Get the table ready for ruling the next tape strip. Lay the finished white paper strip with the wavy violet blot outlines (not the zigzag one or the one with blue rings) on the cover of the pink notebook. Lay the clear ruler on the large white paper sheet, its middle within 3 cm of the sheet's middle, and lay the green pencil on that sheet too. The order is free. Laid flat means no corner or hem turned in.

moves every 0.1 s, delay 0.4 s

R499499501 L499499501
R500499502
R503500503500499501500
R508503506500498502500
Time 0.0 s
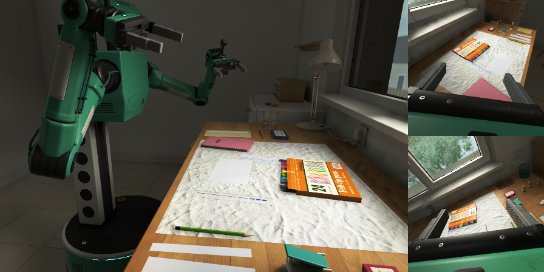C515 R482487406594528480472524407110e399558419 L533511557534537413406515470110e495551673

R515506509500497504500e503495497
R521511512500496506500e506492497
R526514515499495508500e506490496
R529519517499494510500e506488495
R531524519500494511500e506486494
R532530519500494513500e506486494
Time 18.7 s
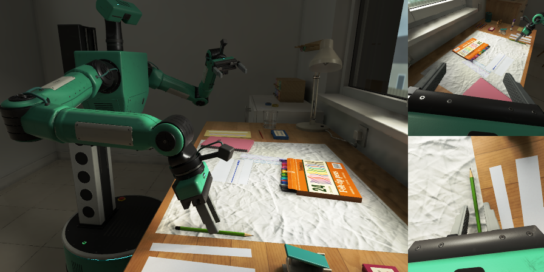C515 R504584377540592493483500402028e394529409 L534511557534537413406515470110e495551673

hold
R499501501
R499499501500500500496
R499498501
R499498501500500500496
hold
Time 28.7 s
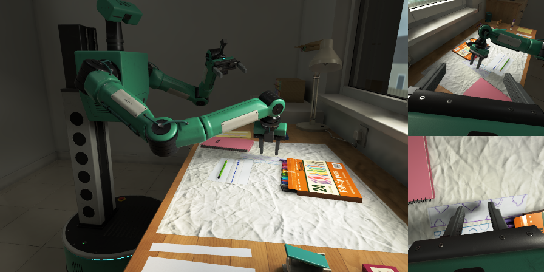C515 R562584494513592538595500467045e467553450 L534511557534537413406515470110e495551673

R499499500500500500497
R499500500500500500496
R499499500500500500510
R500499500500500500503
R500499500500500500496
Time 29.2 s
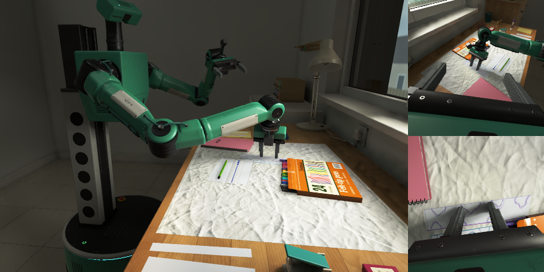C515 R562587494513592538595500467045e467554451 L534511557534537413406515470110e495551673

hold
hold
R499499500500500499496
hold
R499499500500500500497
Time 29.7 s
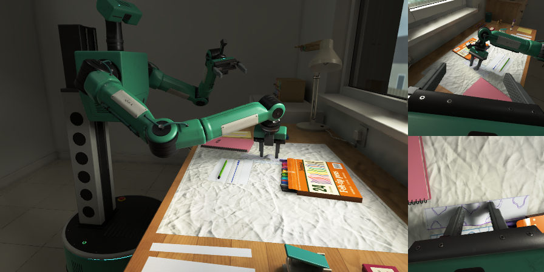C515 R562587494513592538595501467050e467554451 L534511557534537413406515470110e495551673

R499500500
R499502501
hold
R499502500
hold
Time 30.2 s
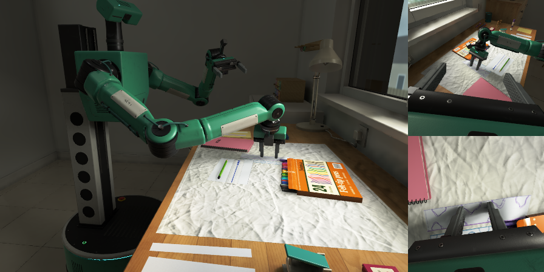C515 R562587494513592538595500467043e467554451 L534511557534537413406515470110e495551673

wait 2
R499501500500500500494
hold
R499501500500500500494
hold
R499501500500500500494
hold
R499501500500500500494
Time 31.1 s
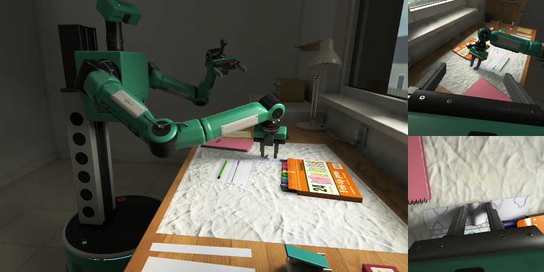C515 R562587494513591538595500468037e467554451 L534511557534537413406515470110e495551673

hold
R499501500500500500494
hold
R499501500499501500494
hold
